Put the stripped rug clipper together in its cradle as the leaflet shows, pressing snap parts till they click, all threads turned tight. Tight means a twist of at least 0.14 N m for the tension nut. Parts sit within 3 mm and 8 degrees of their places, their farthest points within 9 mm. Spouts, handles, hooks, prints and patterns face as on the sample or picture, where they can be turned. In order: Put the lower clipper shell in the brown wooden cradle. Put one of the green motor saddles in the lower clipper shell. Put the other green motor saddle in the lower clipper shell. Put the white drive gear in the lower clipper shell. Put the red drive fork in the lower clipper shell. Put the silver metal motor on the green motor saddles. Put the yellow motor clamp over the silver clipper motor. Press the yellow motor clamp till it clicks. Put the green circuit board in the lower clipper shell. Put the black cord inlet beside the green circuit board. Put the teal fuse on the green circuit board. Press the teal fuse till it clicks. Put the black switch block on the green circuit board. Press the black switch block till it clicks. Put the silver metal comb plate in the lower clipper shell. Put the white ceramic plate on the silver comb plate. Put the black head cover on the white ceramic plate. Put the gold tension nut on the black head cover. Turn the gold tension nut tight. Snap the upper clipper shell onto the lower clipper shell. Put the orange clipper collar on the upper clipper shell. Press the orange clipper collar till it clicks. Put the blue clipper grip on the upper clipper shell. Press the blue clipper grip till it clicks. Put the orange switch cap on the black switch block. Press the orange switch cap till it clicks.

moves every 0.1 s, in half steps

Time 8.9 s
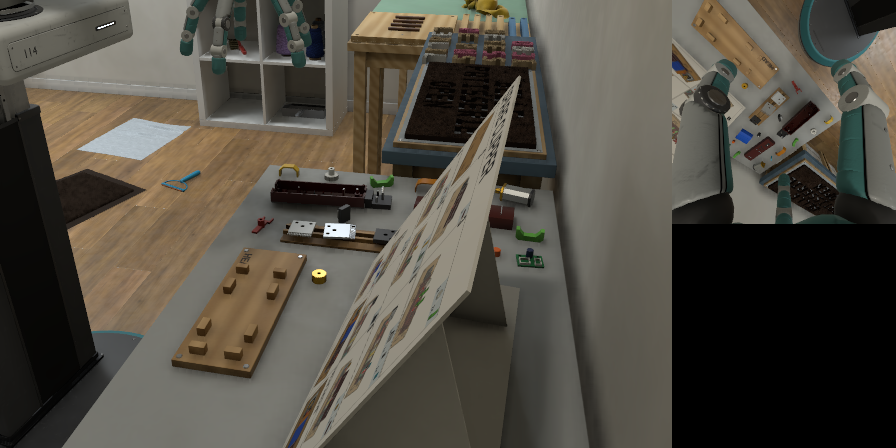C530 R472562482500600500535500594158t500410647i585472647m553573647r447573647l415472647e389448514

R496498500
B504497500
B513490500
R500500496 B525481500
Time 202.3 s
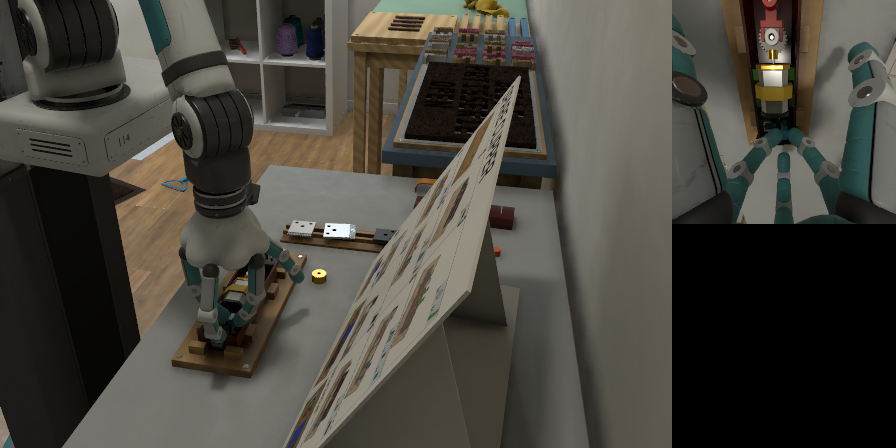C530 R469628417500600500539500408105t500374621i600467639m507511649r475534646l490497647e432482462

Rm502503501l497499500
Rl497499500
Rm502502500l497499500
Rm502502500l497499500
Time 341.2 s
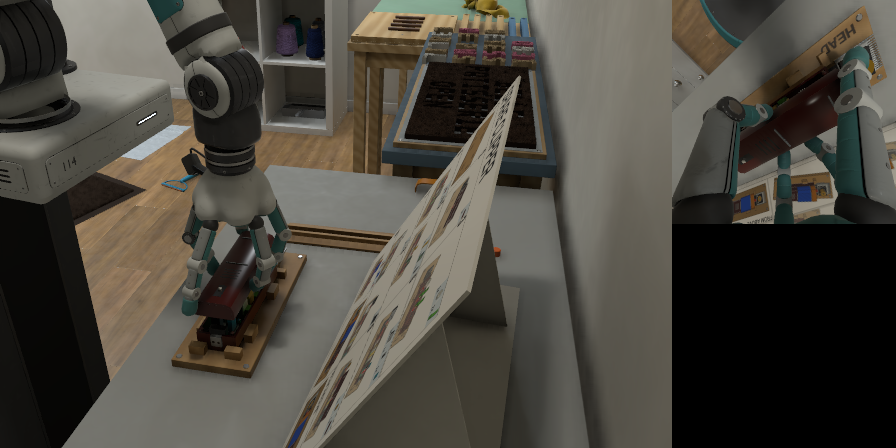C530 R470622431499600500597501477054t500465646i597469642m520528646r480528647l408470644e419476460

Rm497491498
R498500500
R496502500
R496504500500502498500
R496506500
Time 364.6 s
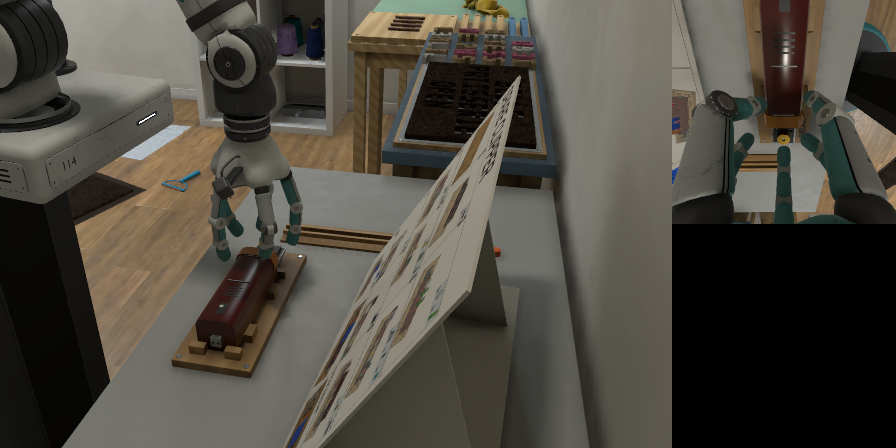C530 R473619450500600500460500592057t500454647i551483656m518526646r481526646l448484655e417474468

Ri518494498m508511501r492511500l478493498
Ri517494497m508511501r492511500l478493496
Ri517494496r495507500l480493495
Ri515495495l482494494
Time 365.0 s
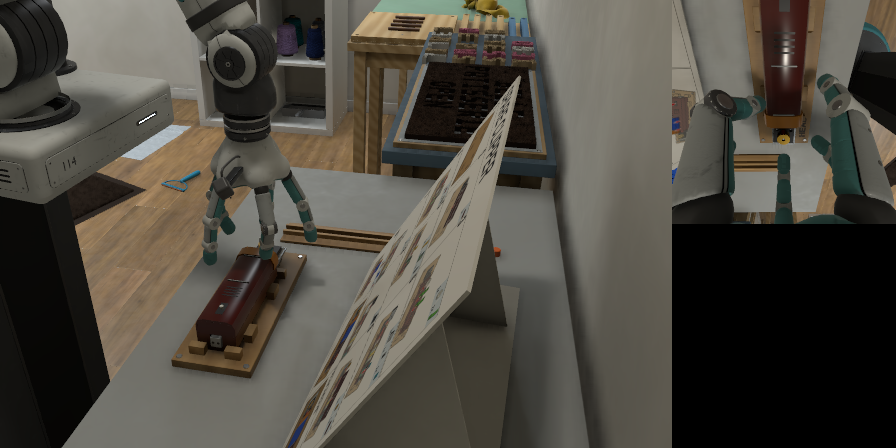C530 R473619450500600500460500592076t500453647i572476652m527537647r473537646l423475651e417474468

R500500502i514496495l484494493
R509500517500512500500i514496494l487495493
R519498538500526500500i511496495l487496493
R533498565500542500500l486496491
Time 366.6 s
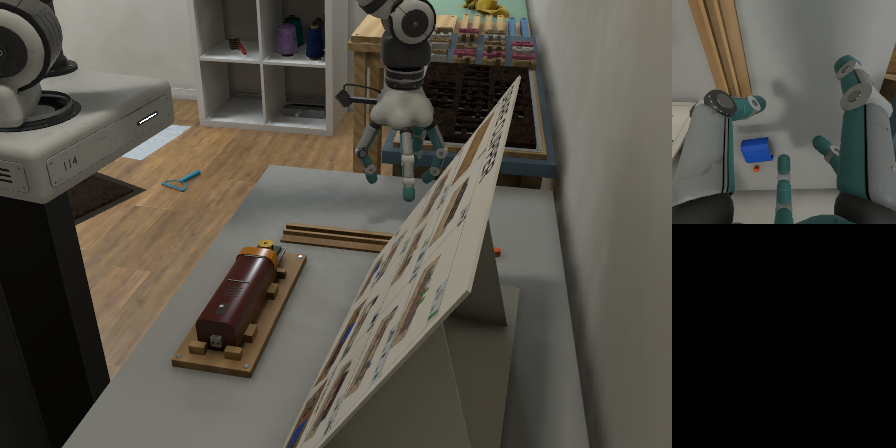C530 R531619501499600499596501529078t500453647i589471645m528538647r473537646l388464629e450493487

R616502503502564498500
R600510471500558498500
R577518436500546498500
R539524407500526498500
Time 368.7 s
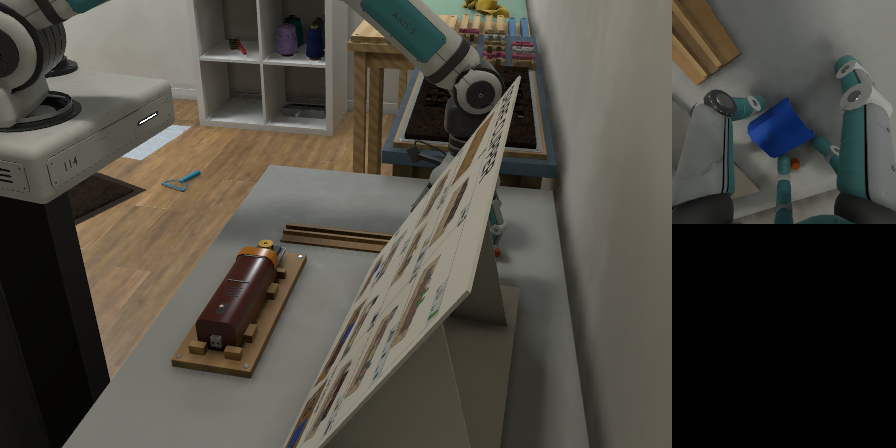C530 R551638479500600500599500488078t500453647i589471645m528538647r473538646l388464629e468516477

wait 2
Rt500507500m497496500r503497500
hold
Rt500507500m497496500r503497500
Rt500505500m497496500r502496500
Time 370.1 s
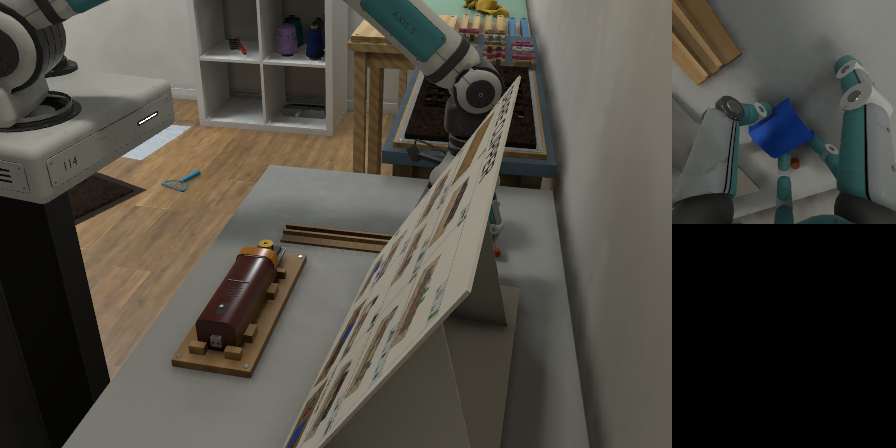C530 R551638479500600500599500488062t500463647i589471645m523532647r477532647l388464629e468516477

R498496500
R498476506
R499452520
R502438554
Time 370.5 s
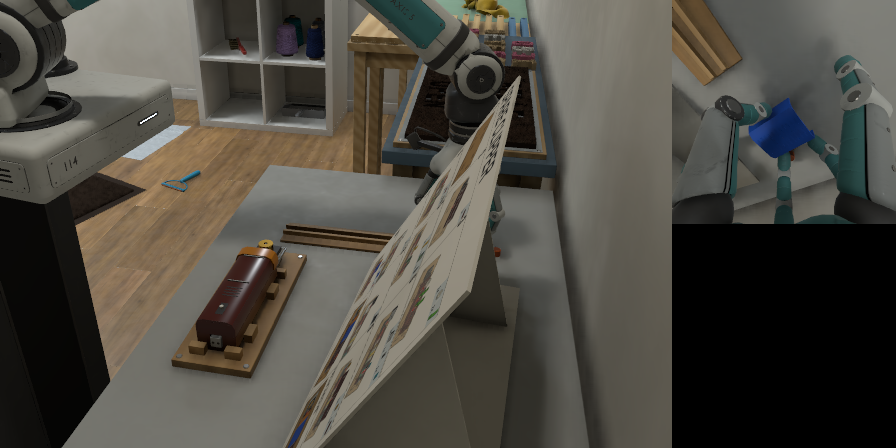C530 R551632482500600500599500488062t500463647i589471645m523532647r477532647l388464629e467513478

R500436584
R475438590
R442442574
R409460533
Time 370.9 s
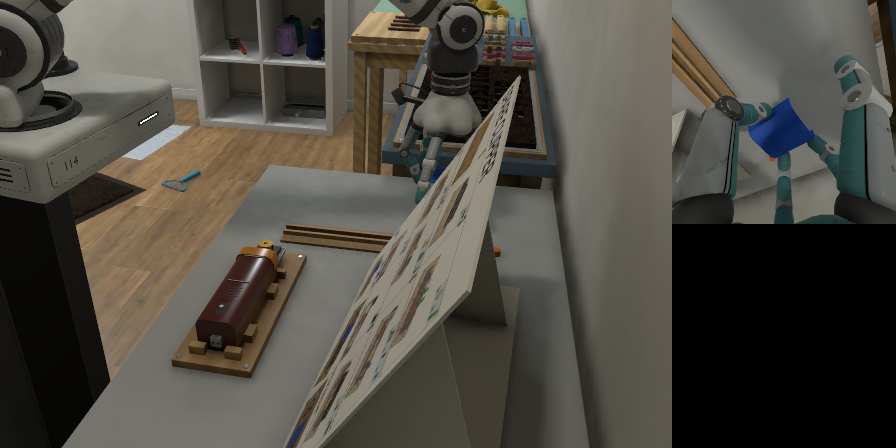C530 R544620499500600500599500489062t500463647i589471645m523532647r477532647l388464629e460504486

R386480494
R378492467
R379496453
R386498439500502502500
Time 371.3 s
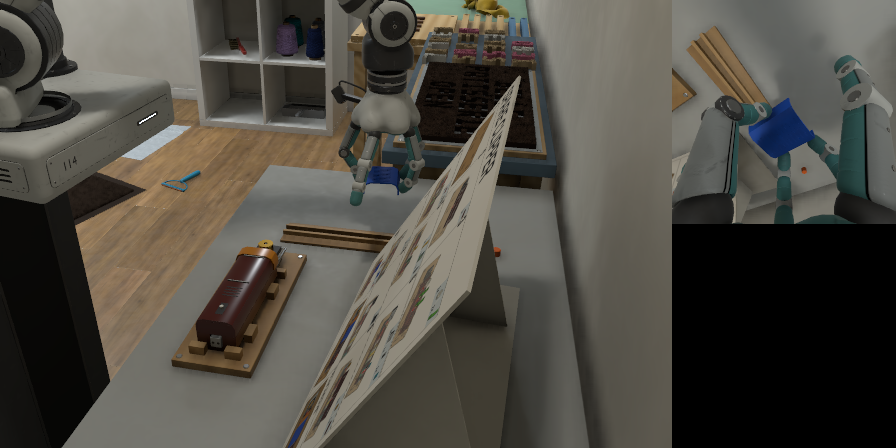C530 R518618492500600500599500488062t500463647i589471645m523532647r477532647l388464629e445488483

R393498428500504502500
R402498416500504500500
R409498409500506500500
R415498403498506502500
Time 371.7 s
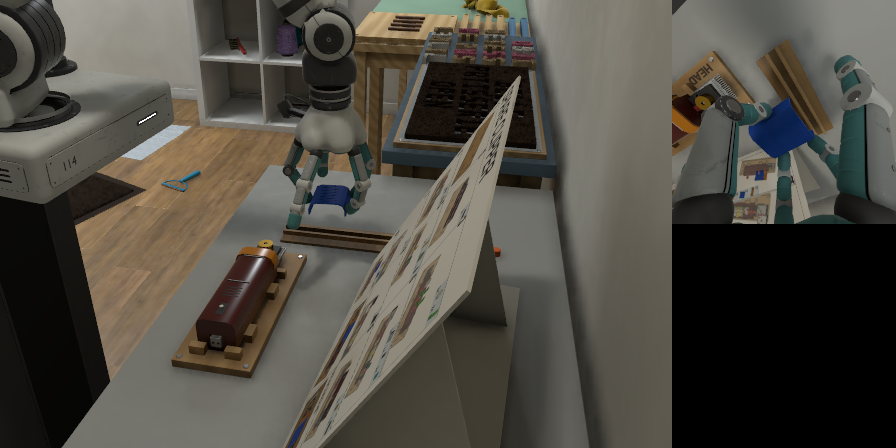C530 R498618474501600501599499484062t500463647i589471645m523532647r477532647l388464629e432480476

R419498400498506502500
R421498398500506502500
R421498398500506502500
R423498400498506500500
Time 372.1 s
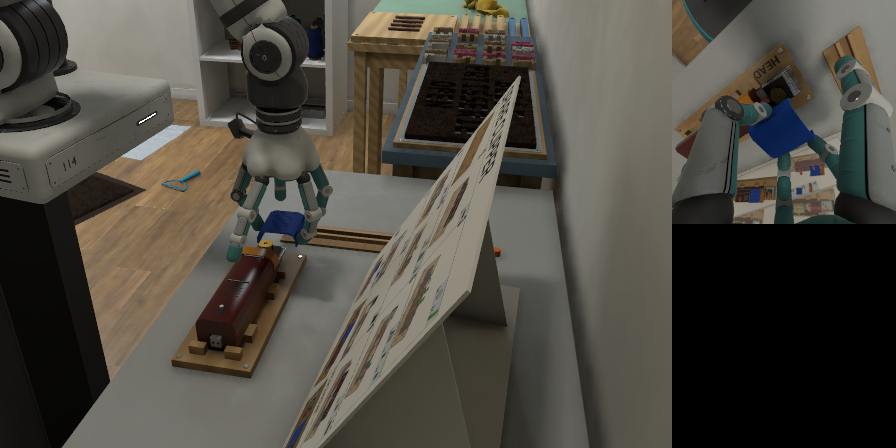C530 R481618452500600501598500480062t500463647i589471645m523532647r477532647l388464629e422475469

R429500408498506500500
R447506432
R469512458498502502500
R487510481
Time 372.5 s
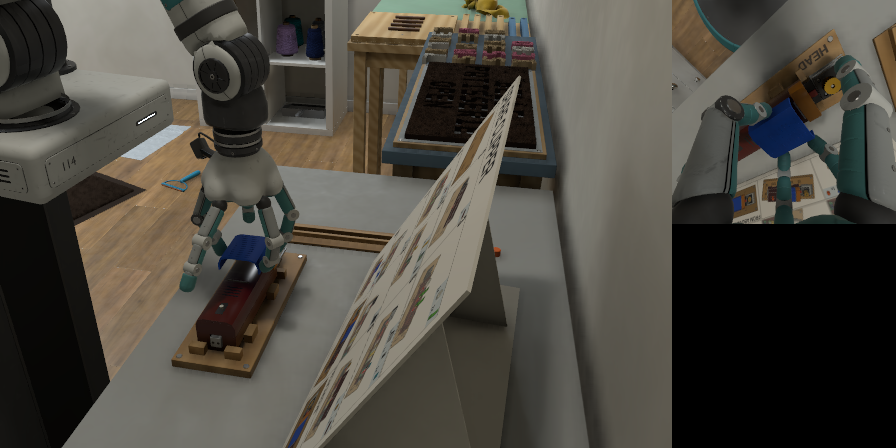C530 R471620439500600500597500478062t500463647i589471645m523532647r477532647l388464629e417474464

hold
hold
hold
R498502498
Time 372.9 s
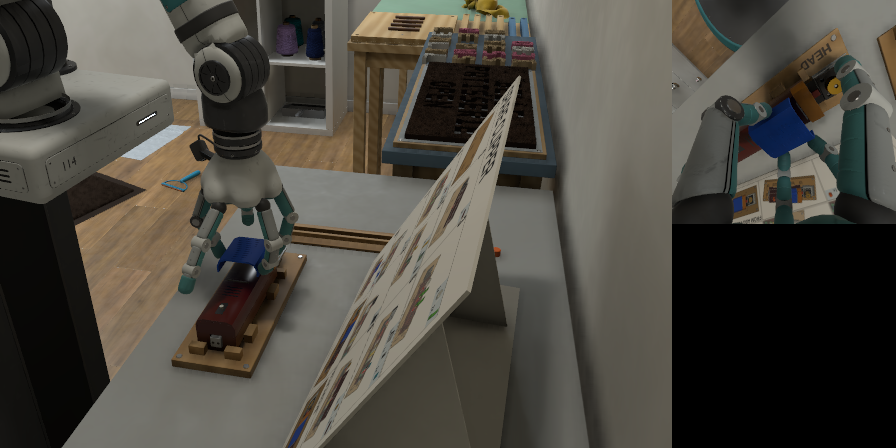C530 R471620439500600500597500478062t500463647i589471645m523532647r477532647l388464629e418475464

R498506498500498500500
R498510498
R498510500
R498512500
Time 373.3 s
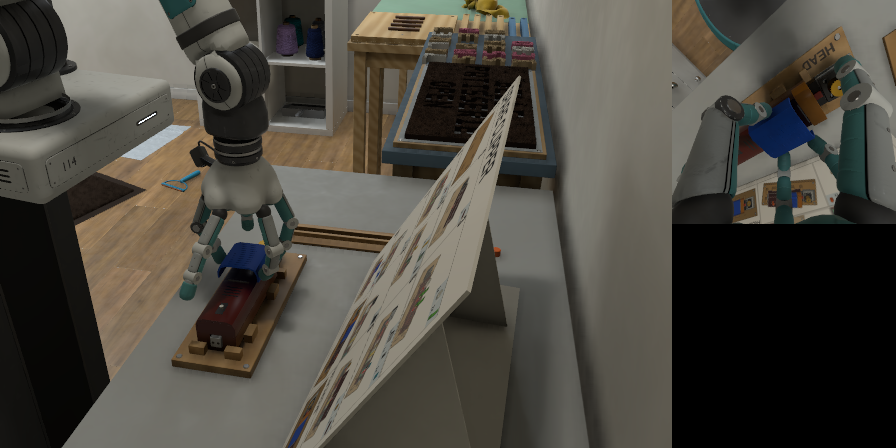C530 R471623439500600500598500478062t500463647i589471645m523532647r477532647l388464629e420475463

R498512500
R498512498
R498512498
R498512500
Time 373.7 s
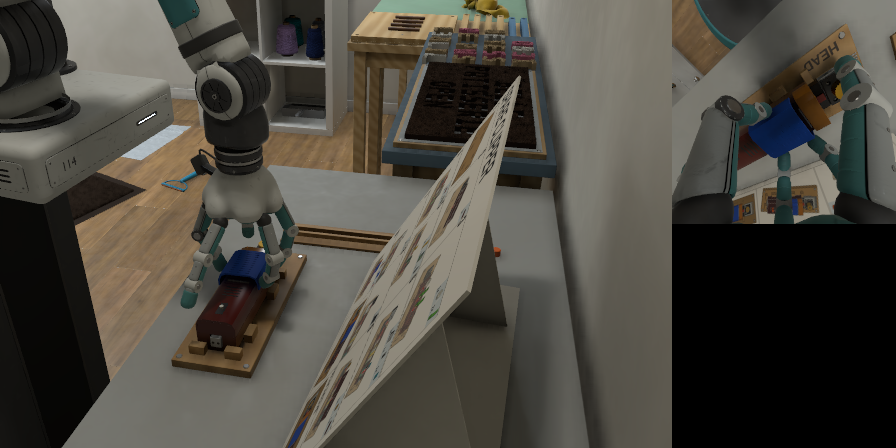C530 R471626439500600500598500478062t500463647i589471645m523532647r477532647l388464629e422477462

R498512500
R498508500
R498504500
hold
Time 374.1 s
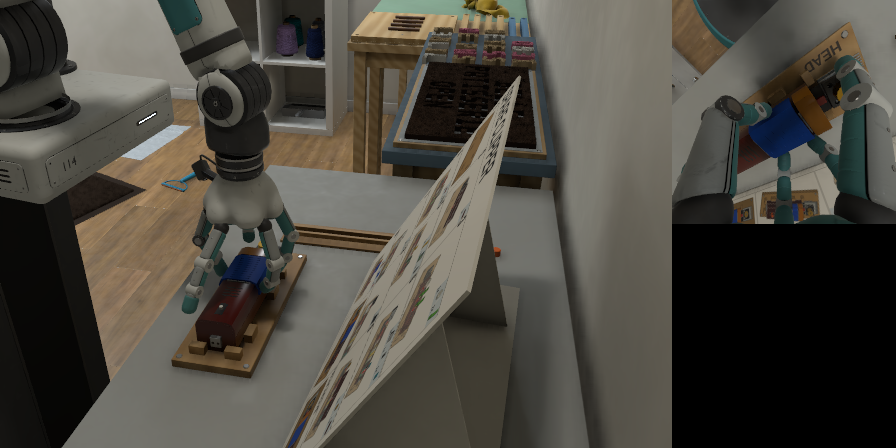C530 R471628439500600500598500478062t500463647i589471645m523532647r477532647l388464629e424477461

hold
hold
Rt500493500m503504500r497504500
Rt500494499
hold
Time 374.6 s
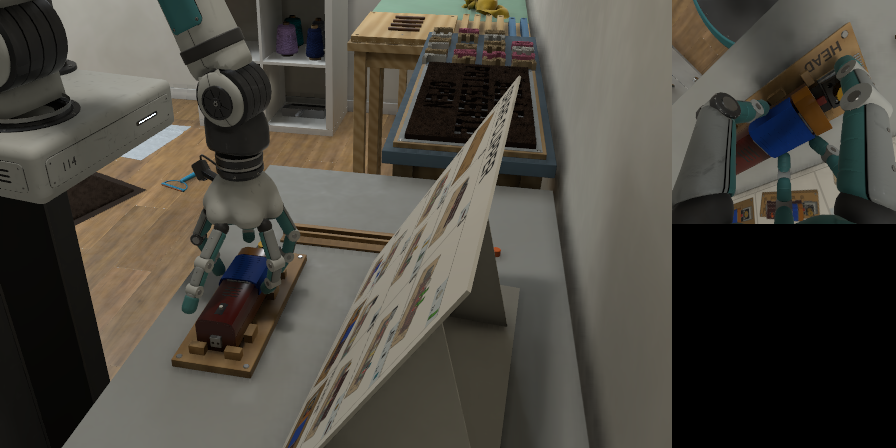C530 R471628439500600500598500478070t500458646i589471645m525535647r475535647l388464629e424477461

Rt500493500m503504500r497504500
Rm503504500r497504500
Rt500497501m503503500
hold
hold
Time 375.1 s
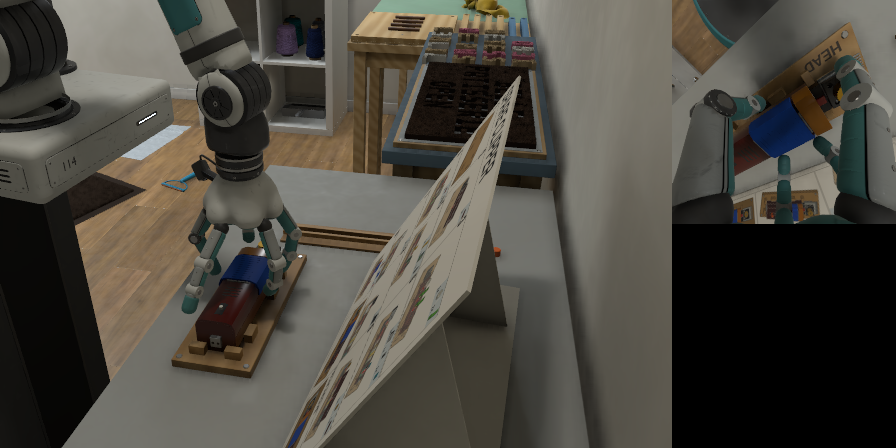C530 R471628439500600500598500478080t500453647i589471645m528539647r472539647l388464629e424477461

hold
R498480500
R498464500
R498458500
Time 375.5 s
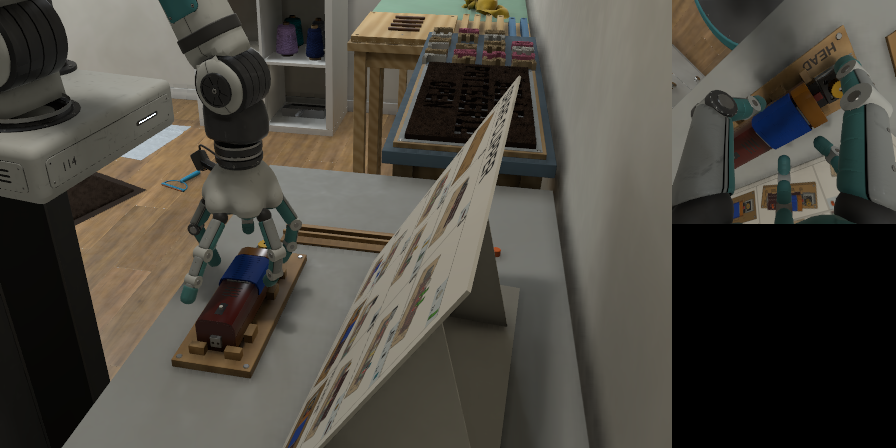C530 R471623439500600500598500478080t500453647i589471645m528539647r472539647l388464629e421476462

R498466500
R498480498
R498492498
hold
hold
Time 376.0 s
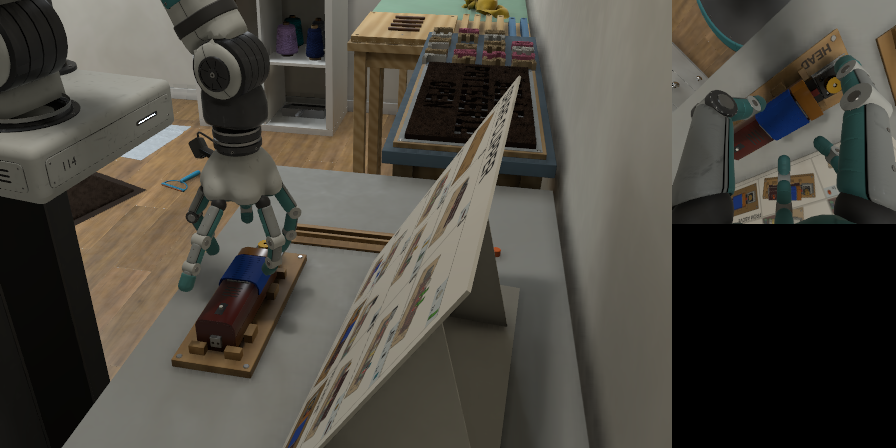C530 R471619439500600500598500478080t500453647i589471645m528539647r472539647l388464629e417474464

Rt500511500i495502501m493490500r506491500l501500501
Rt500512505i488504504m495493503r505493503l512504509
Rt500512505i479507507m495493503r505493503l517506512
Rt500514503i479507505m495493502r505493502l519506512
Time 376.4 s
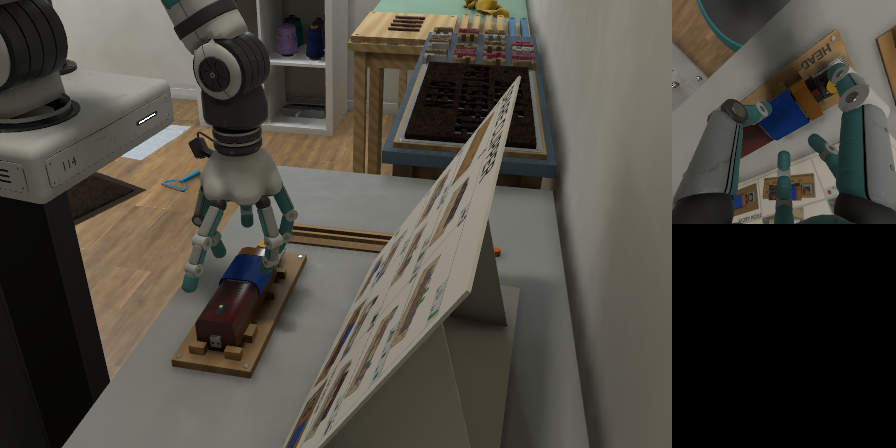C530 R471619439500600500598500478063t500464651i578474649m524533649r476533649l397467636e417474464

Rt500521498i478507504m495492502r505493502l520506510
Rt500522495i479507502m495492502r505493502l520507509
Ri482506502m495492501r505492501l521507507
Ri484506501m493491499r507490499l520507506
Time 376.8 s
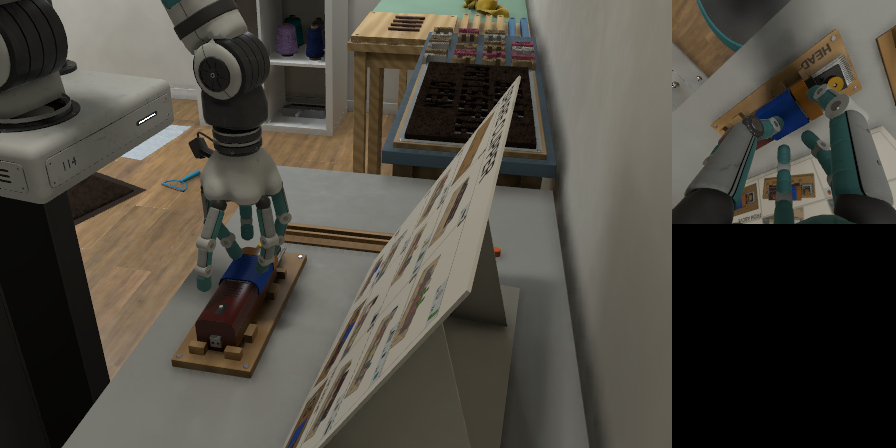C530 R471619439500600500598500478034t500488648i553483653m518524652r481525652l421474648e417474464

Ri484505500m492489497r508489497l519506504
Ri484505499m491488496r509488496l517505503
Ri484505498m492490496r508489496l516505502
Ri485505498l515505502
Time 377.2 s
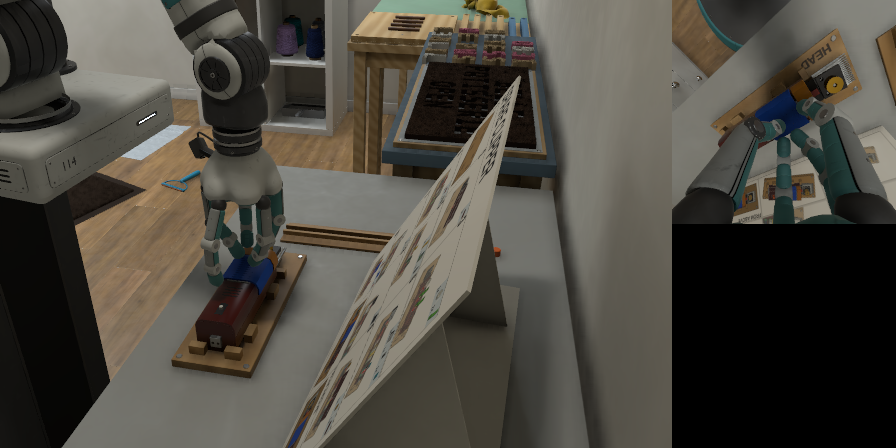C530 R471619439500600500598500478011t500490647i534489653m509512648r491512648l442481652e417474464

Ri501500498l499500498
Ri486505497l521507497
Ri486505497m499499500l514505500
Ri488504498l511503502
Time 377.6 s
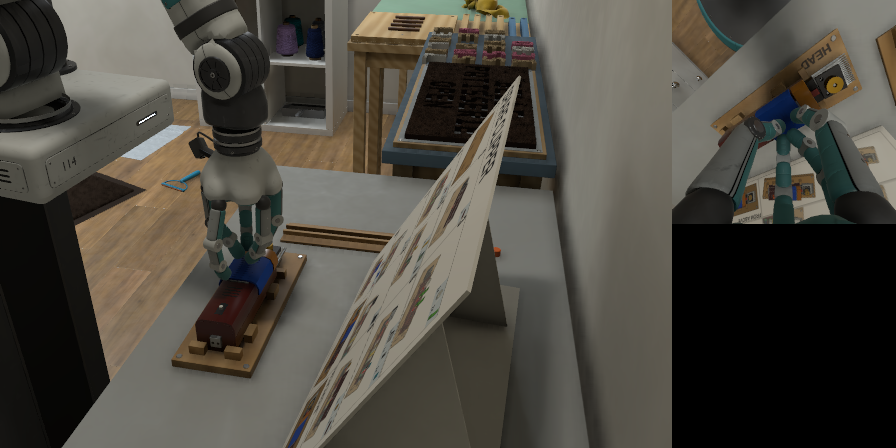C530 R471619439500600500598500478006t500490647i521493650m507509647r493509647l459487651e417474464

Ri488504496l510503501
Rl513504499
Ri494502498l515505498
Rl515505497
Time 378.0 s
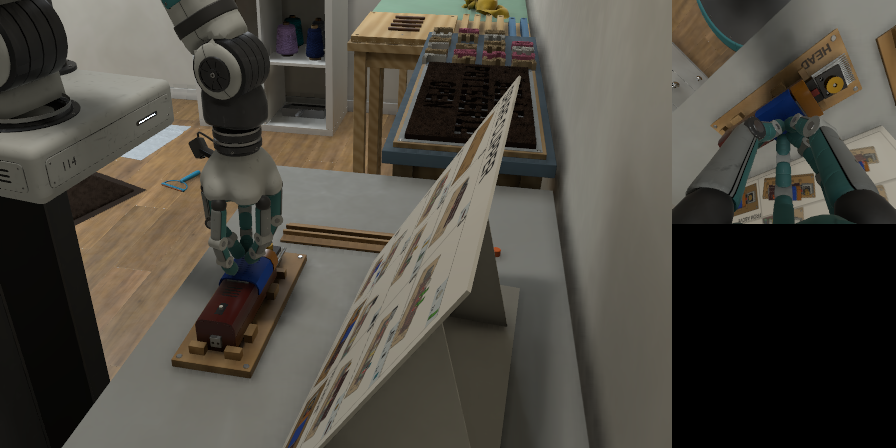C530 R471619439500600500598500478006t500490647i513496648m507509647r493509647l471491652e417474464

Rl514505497
Rl514505496
Rl511503496
hold
